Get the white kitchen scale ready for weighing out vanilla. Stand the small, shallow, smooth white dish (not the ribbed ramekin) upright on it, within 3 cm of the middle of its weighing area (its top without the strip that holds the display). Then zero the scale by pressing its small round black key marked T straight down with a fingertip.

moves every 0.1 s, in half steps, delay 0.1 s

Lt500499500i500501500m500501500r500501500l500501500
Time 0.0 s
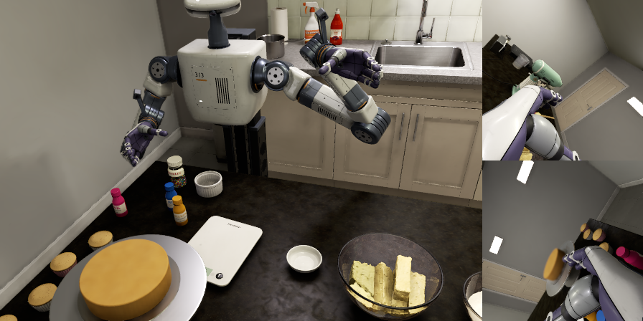C532 R422632494562490422424519438096t515488623i521606624m504606625r487607622l472604602e374687596 L556577466471502404404503529096t515512623i521394624m504394625r487393622l472396602e591646530

L492508493503500496500t500489501i500512501m500512500r500512500l500509505
L483520482506502490500t500488501i500514501r500512500l500508504
L470538470510504484500t500486501i500513500m500512500r500512500
L458554462514506478500t500487500i500512500m500512500r500512500l501511503
L450568459516508473500t500488500i500512500m500512500r500512500l500513502e511490515
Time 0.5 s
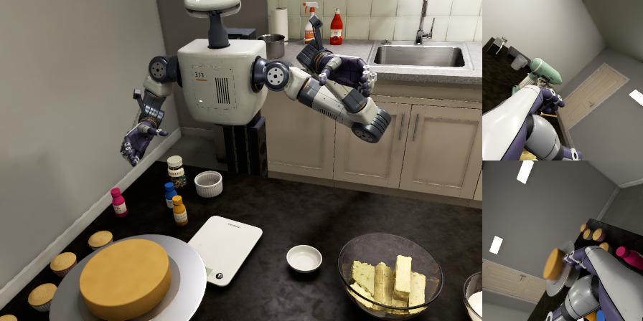C532 R422632494562490422424519438096t515488623i521606624m504606625r487607622l472604602e374687596 L550585460469512406406511532069t515495625i521412625m504410625r488409622l473409608e591646531

L447578463519508469500t500488500i500512500m500512500r500512500l500512501
L447584467520508468500t500489500i500512500m500512500r500512500l500508499
L450584473519508469500t500490500i500512500m500512500r500512500l500508499
L454586477519510469500t500491500i500510500m500512500r500512500l500510500e512476507
L457586483519510469500t500491500i500505500m500505500r500505500l500504500
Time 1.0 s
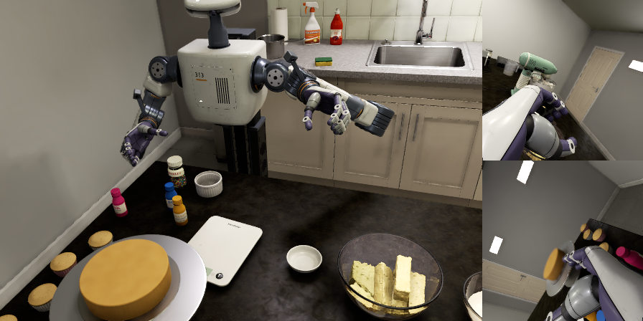C532 R422632494562490422424519438096t515488623i521606624m504606625r487607622l472604602e374687596 L537608451469537412415530542033t515479625i521431625m504429626r488429622l473427609e595641534

L458586486519510469500t500497500i500503500m500505500r500505500l500505500
L461586487519510469500t500496500
L463584487520510468500t500497499i500503499
L465582488519510469500t501488497i500506498m500504499e485514483
L471580489519510469500t500499500i500499500m500500499
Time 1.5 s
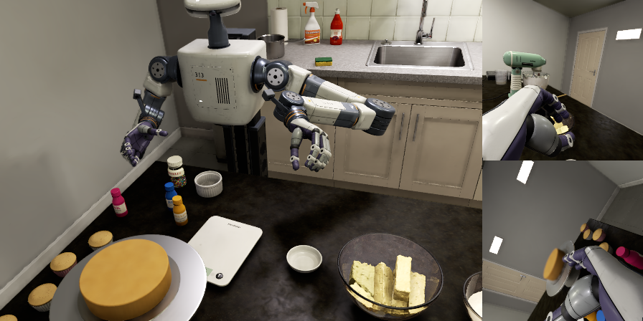C532 R422632494562490422424519438096t515488623i521606624m504606625r487607622l472604602e374687596 L527632448476560423430544556019t515470624i521437624m504435625r488434622l473432609e593641531

L473578490518510467500i500498501m500499500
L475576490518510467500
L479574488519510469500
L483570488519510469500
L485566487517510470500
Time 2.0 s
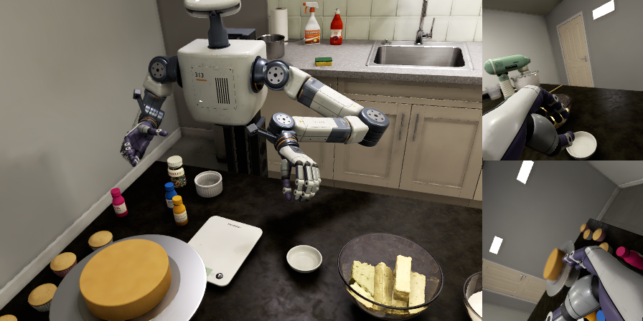C532 R422632494562490422424519438096t515488623i521606624m504606625r487607622l472604602e374687596 L521653446490577437450551570022t515472624i521435625m504434625r488434622l473432609e588648527

L487562486516510468500e484512485
L490558483516510468500
L494552483517510470500
L496546482516510473500
L499532485510508480500
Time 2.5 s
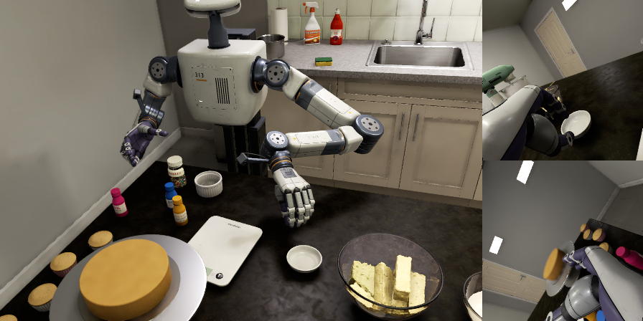C532 R422632494562490422424519438096t515488623i521606624m504606625r487607622l472604602e374687596 L520668442508586450471550582022t515472624i521435625m504434625r488434622l473432609e583651524

L499522489507506486500
L500512496505502491500
L501504497
hold
hold
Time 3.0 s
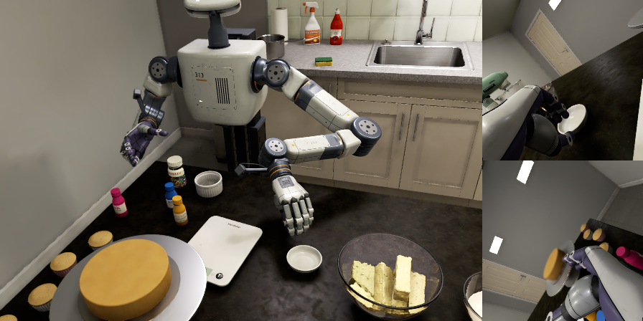C532 R422632494562490422424519438096t515488623i521606624m504606625r487607622l472604602e374687596 L520671440513587453477549584022t515472624i521435625m504434625r488434622l473432609e582652522

L500502500
L502510495
L503520488
L504526485
L504528485
L502528486
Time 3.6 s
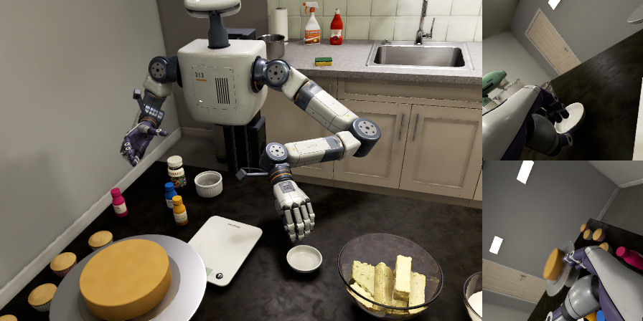C532 R422632494562490422424519438096t515488623i521606624m504606625r487607622l472604602e374687596 L521675438513587453477549584022t515472624i521435625m504434625r488434622l473432609e581654523

L502528486
L503526488
L504520489
L503512492
L501504497
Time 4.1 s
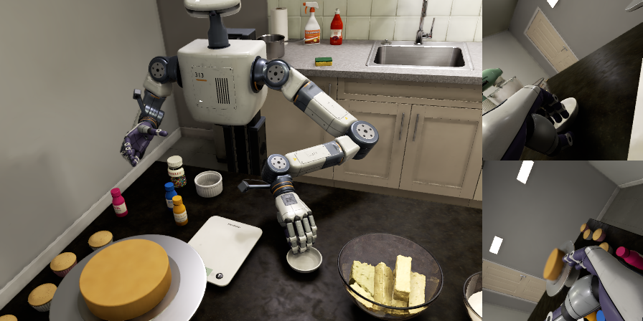C532 R422632494562490422424519438096t515488623i521606624m504606625r487607622l472604602e374687596 L522681434513587453477549584021t515470624i521435625m504434625r488434622l473432609e580656523

hold
Lt500503501
Lt500497501i500505500m500505500r500505500l500505500
hold
Lt500496500i500505500m500505500r500505500l500505500
Lt500495500i500506500m500505500r500505500l500505500
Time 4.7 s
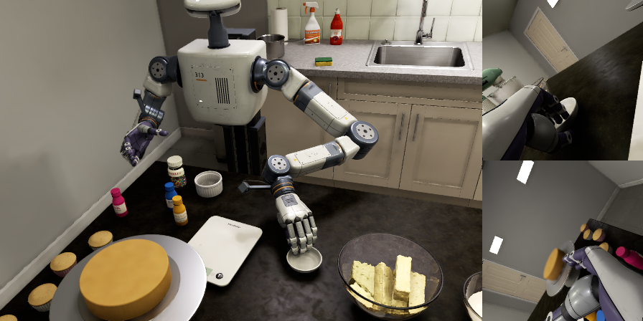C532 R422632495562490422424519438096t515488623i521606624m504606625r487607622l472604602e374687596 L522682434513587453477549584013t515467625i521439626m504438625r488438622l473436609e580656523

Lt500495500i500505500m500505500r500505500l500505500
Lt500495500i500506500m500505500r500503500l500505500
Lt500500499i500501500m500505500r500500499l500505500
Lm500505500l500505500
Lt500492498i500506498m500501499r500502499l500506500
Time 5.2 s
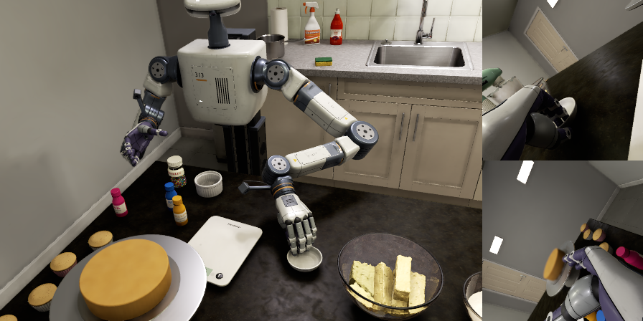C532 R422632495562490422424519438096t515488623i521606624m504606625r487607622l472604602e374687596 L522682434513587453477549584006t516465625i521442626m504446626r487441622l472444609e580656523

Lt501479493i499513495m500503497r500502500
Lt503468486i499519492m500506496r500503499
Lt504466483i498520491m501508496r501505498
L500496500t503468484r501506498
L500482500r501507497
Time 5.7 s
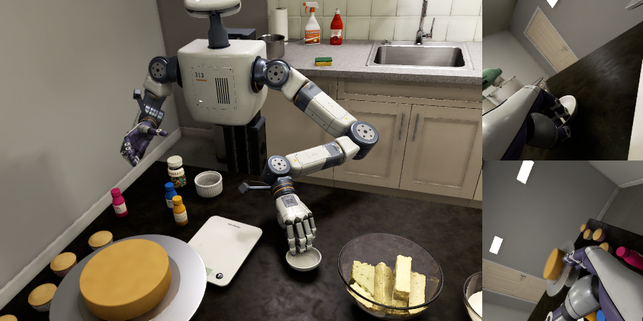C532 R422632494562490422424519438096t515488623i521606624m504606625r487607622l472604602e374687596 L522682434513587453477549584000t517461624i527446625m505447624r488440622l472449609e580656523

L499466503i492517492m500506497e506482493
L498446505
L499438507
L498446505t502472486i500521491m500507497r500503499l500501500
L499462503
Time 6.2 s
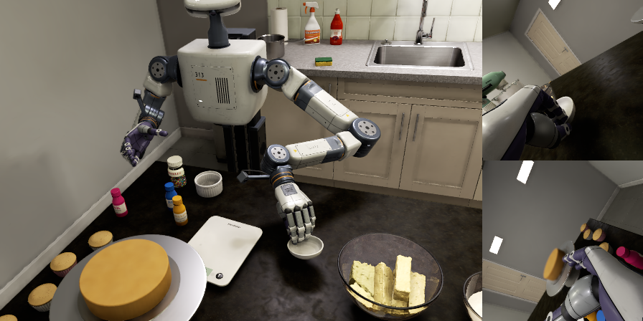C532 R422632494562490422424519438096t515488623i521606624m504606625r487607622l472604602e374687596 L521670435513587453477549584000t516458623i518444626m505448624r488446620l472449609e581651521

L501482502i502523490m500507496
L500494500
hold
hold
L483498510500506500500
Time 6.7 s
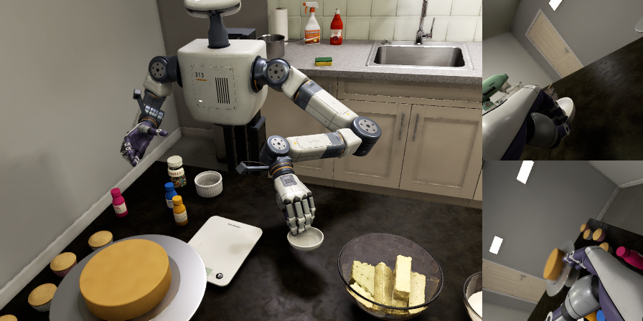C532 R422632494562490422424519438096t515488623i521606624m504606625r487607622l472604602e374687596 L521667436513587453477549584000t516458623i518445626m504449624r488446620l472450609e581651521

L461496521502512499500
L438494532504518498500
L419490538506522499500e469514477
L407486542506522499500e457518469
L402486541506522499500t501472486i501523489e444524466
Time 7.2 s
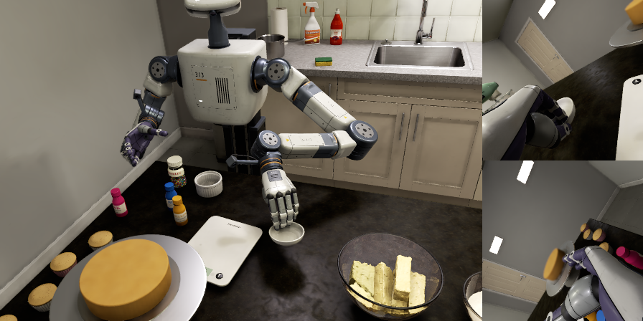C532 R422632494562490422424519438096t515488623i521606624m504606625r487607622l472604602e374687596 L506665443507589454489546588000t516458623i518445626m504449624r488446620l472450609e575654516

L401490542506522499500e438526467
L400496541506522499500e435524469
L403508539506524499500e441522477
L412522535506526499500e452522487
L437538525506524499500e476520500
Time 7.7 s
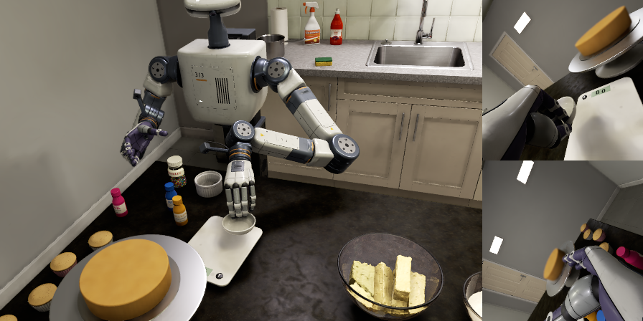C532 R422632494562490422424519438096t515488623i521606624m504606625r487607622l472604602e374687596 L479665453499591459509541591000t516458623i520445626m504448624r488445620l472450609e559661509

L463546515504520500500e497514508
L484540508503512501500
L495530503503506501500
L500522500
L502516499500502500500
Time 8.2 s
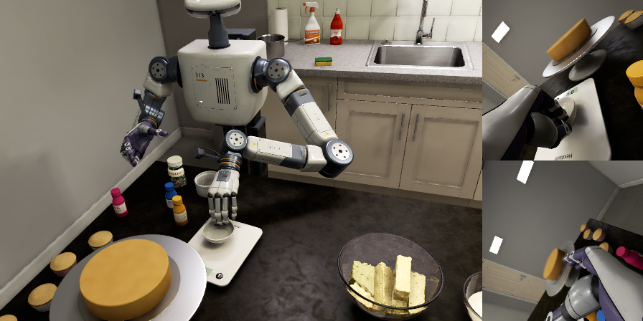C532 R422632494562490422424519438096t515488623i521606624m504606625r487607622l472604602e374687596 L472675456494593463520537590000t516458623i520445626m504448624r488445620l472450609e559664511

L502508499
hold
L500500500t500472486m501506497
hold
Lt500479491i500517493m500505498r500502499
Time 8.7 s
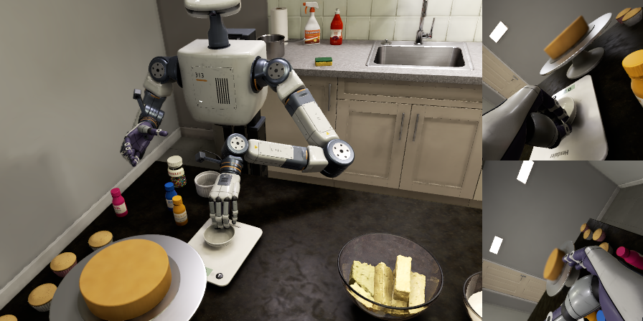C532 R422632494562490422424519438096t515488623i521606624m504606625r487607622l472604602e374687596 L472677456494593463521538590000t516458623i520445626m504448624r488444621l472450609e560664512

Lt500493497i500506498m500502499r500501500
Lt500501500i499499500m499499500r500499500l500499500
Lt500502500i498496500m500497500r500498500l500496500
Lt500504500i499494500m500495500r500496500l500495500
Lt499512500i500489499m500488500r500492500l500485500
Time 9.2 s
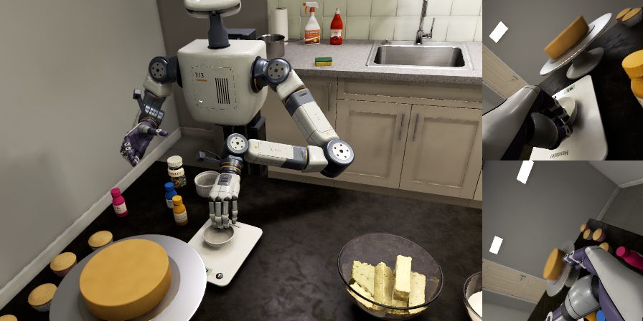C532 R422632494562490422424519438096t515488623i521606624m504606625r487607622l472604602e374687596 L472676456493593463521538590002t517461624i520443626m504446625r488442621l472447609e560664512

Lt498514500i500489499r500490500l500488500
Lt499508500i501495499r499495500l500492500
Lt499502500l500495500
Li500502500
L500498500m500500501
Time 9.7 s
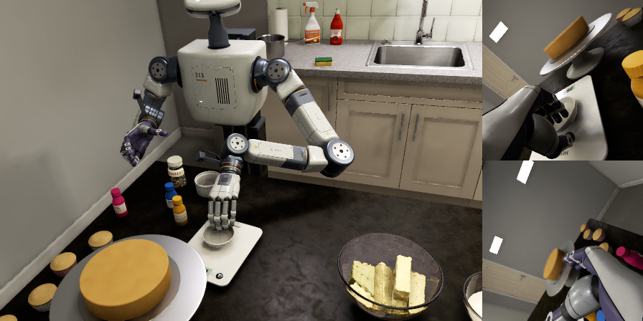C532 R422632494562490422424519438096t515488623i521606624m504606625r487607622l472604602e374687596 L472676456493593463521538590024t515473624i521433625m504434625r487434621l472433609e560664512

L500484504r500500501
L502468508500498500500
L503458505499494503500
L505452497500488504500
L509450472501484506500
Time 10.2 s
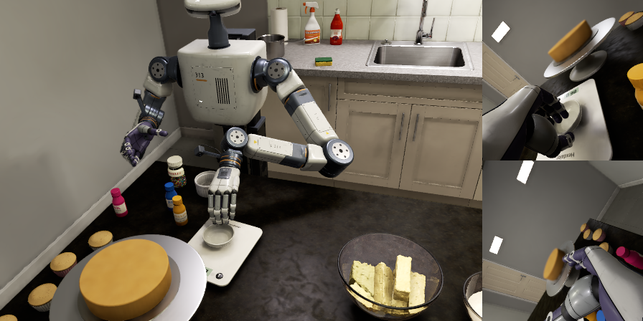C532 R422632494562490422424519438096t515488623i521606624m504606625r487607622l472604602e374687596 L472669457493592462518538591023t515473624i521434625m504434626r487434622l472432609e557663509

L509448445501482506500
L512454422499480507500e476474472
L513462410499482507500
L512472404499482507500
L512480404499480507500
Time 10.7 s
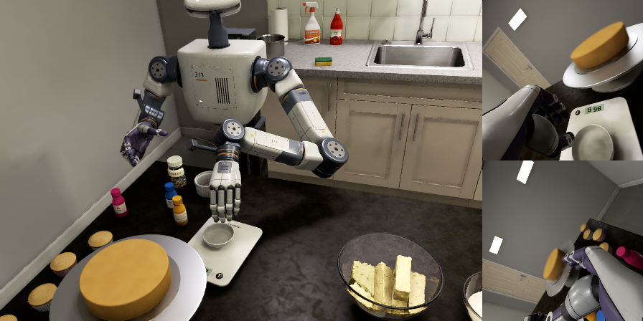C532 R422632494562490422424519438096t515488623i521606624m504606625r487607622l472604602e374687596 L476658439494592461500539592023t515473624i521434625m504434626r487434622l472432609e551657502

L511490415499480507500
L508500432498482505500
L504508456498486505500
L503512479497488504500
hold
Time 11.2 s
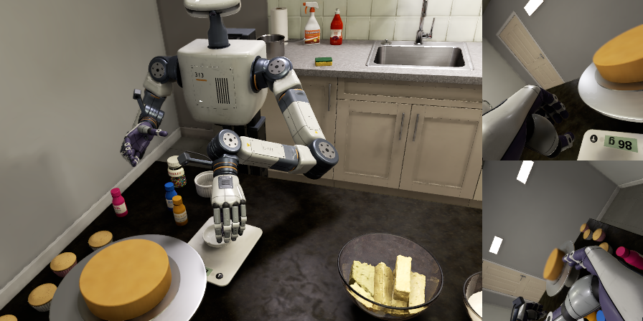C532 R422632494562490422424519438096t515488623i521606624m504606625r487607622l472604602e374687596 L478657421495592460483538591023t515472624i521434625m504434626r487434622l472432609e544656499

hold
L500500500500500500500
hold
Li500499500
Lt515493500i501489502m500495501r500499500
Lt539477493i503460497m500472504r499488502l499495500
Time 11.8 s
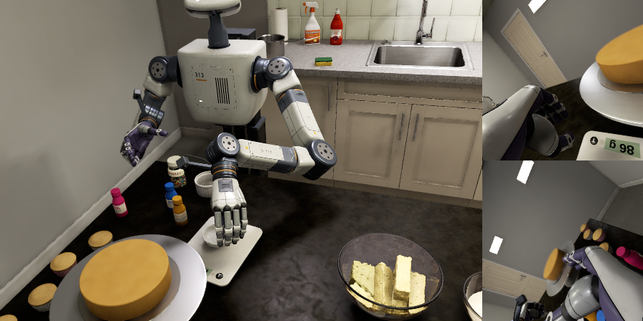C532 R422632494562490422424519438096t515488623i521606624m504606625r487607622l472604602e374687596 L478657421495591460482539590024t518471624i521431626m504433626r487434622l472432609e543657499

Lt549459478i504443487m500439496r497458499l495485499
Lt535446462i505440472m500429481r496442490l490463490
Lt503444456i503466480m501444472r496439474l489456480
Lt491463470i501485488r498462476l493465479
Lt494485486i500494494m501494495r500489492l499488491
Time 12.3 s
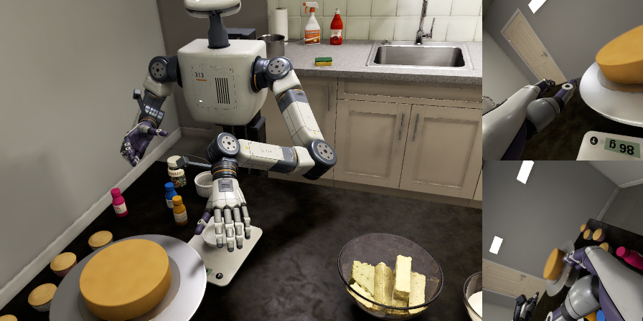C532 R422632494562490422424519438096t515488623i521606624m504606625r487607622l472604602e374687596 L478657421495591460482539590030t563401577i526362603m504350605r482360603l460385592e543657499

Lt498501501i497506506m500509508r501501501l500496497
Lt498515511i491536523m499543522r501522514l501508506
Lt488528514i491571527m500588504r504571512l505538515
Lt476539508i495575515m502591466r506593478l514572497
Lt466542495i500555501m502557450r506571453l515567465
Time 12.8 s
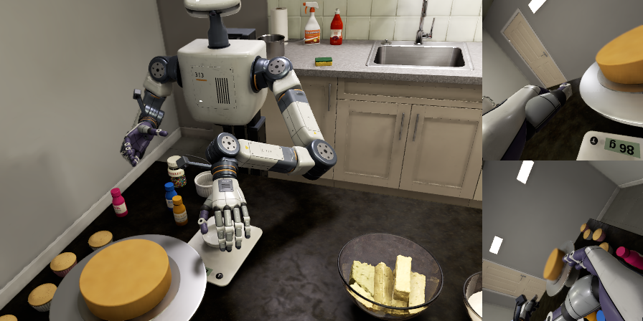C532 R422632494562490422424519438096t515488623i521606624m504606625r487607622l472604602e374687596 L478657421495591460482539590000t547425589i516425629m504439611r487432614l473423604e543657500

Lt475530492i501523497m502518464r503528454l504539459
Li500507498l505508472
Lt495503497m500501496r500500492
L500504500t497502499i500504499l501499496
L497518495i500504499
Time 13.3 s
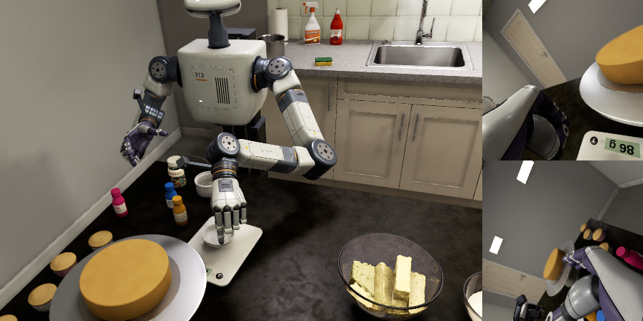C532 R422632494562490422424519438096t515488623i521606624m504606625r487607622l472604602e374687596 L478658421495591460482539590000t522454581i517449625m506456574r490460566l477461560e543657500

L495532489i500503499l501500499e499506503
L491544486e498510505
L490550483e493514508
L488554484e491516509
L490554487
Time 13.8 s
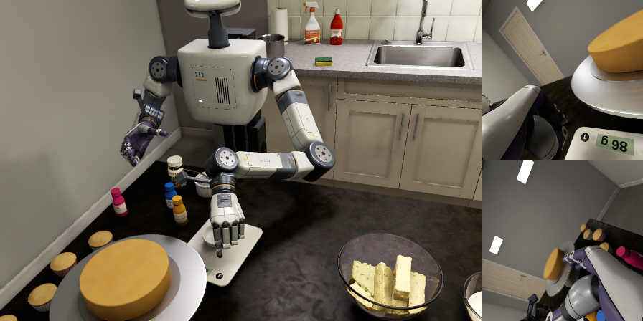C532 R422632494562490422424519438096t515488623i521606624m504606625r487607622l472604602e374687596 L476669417495591460482539590000t521456580i517454624m506456574r490460566l478461559e542660501

L493550490
L495542494
L498532496
L500522500
L500516500
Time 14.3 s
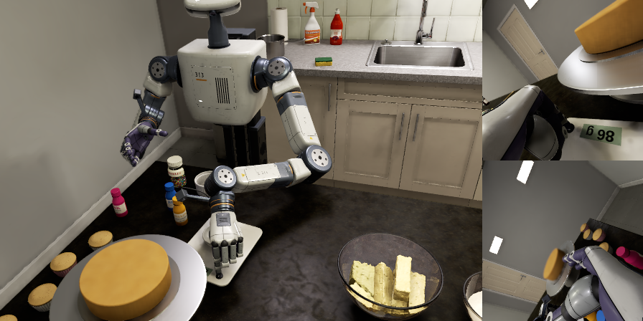C532 R422632494562490422424519438096t515488623i521606624m504606625r487607622l472604602e374687596 L475679415495591460482539590000t521456581i517454624m506456574r490460566l478461559e541663503

L500514500
L500512500
Li500498501
Li500497501
L500510500
L499508498
